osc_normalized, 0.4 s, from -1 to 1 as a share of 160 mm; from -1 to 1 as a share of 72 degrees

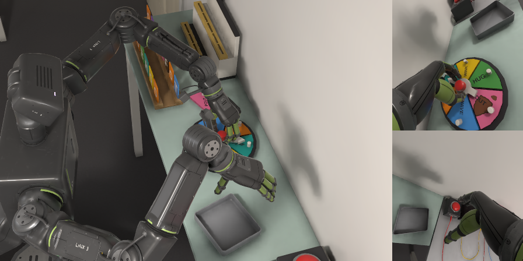R 534 -217 322, 0 0 -100, 100 0 0, 96, tips 15 -12 123, 21 106 124, 4 106 125, -13 107 122, -28 104 102. L 536 178 56, -1 0 -100, -70 72 1, 39, tips 15 -20 124, 24 -74 125, 6 -74 125, -10 -40 66, -22 -39 59. Camera 340 -1017 1478, 6 65 -76, 100 -7 2

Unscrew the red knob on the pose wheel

[0.002, 0.003, 0.000, 0.000, 0.000, 0.000, -1.00, 0.000, 0.000, 0.000, 0.000, 0.000, 0.000, 0.000, 0.000, 0.000, 0.000, 0.000, 0.000, 0.000, 0.000, 0.000, 0.008, 0.006, -0.001, -0.002, -0.001, -0.544, 0.25, -0.001, -0.019, 0.000, 0.000, 0.018, 0.000, 0.000, 0.019, 0.000, 0.000, 0.000, 0.000, 0.000, 0.000, 0.000]
